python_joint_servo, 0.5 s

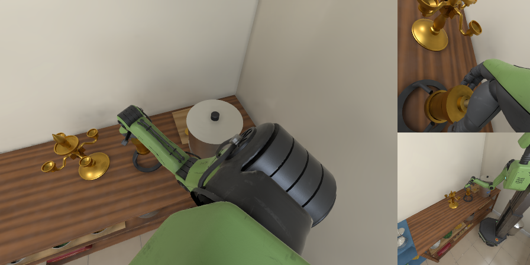R joints 22 2 89 -82 -20, 569 -192 202, -13 -24 -96, 95 25 -19, 73, tips 15 2 125, 24 91 126, 6 90 125, -10 41 62. Torso joints 863. Base. Camera 95 -56 846, 35 -44 -83, -78 -63 0
arm.servo_j([0.377, 0.042, 1.552, -1.439, -0.346])
arm.gripper.move(0.073)
arm.move_thumb(0.015, 0.002, 0.125)
arm.move_index(0.024, 0.091, 0.126)
arm.move_middle(0.006, 0.090, 0.125)
arm.move_ring(-0.010, 0.041, 0.062)
torso.move(0.863)
base.move(0.000, 0.000, 0.000)

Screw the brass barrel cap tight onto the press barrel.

arm.servo_j([0.322, 0.019, 1.611, -1.370, -0.699])
arm.gripper.move(0.064)
arm.move_thumb(0.015, 0.004, 0.125)
arm.move_index(0.024, 0.085, 0.126)
arm.move_middle(0.006, 0.085, 0.124)
arm.move_ring(-0.010, 0.040, 0.066)
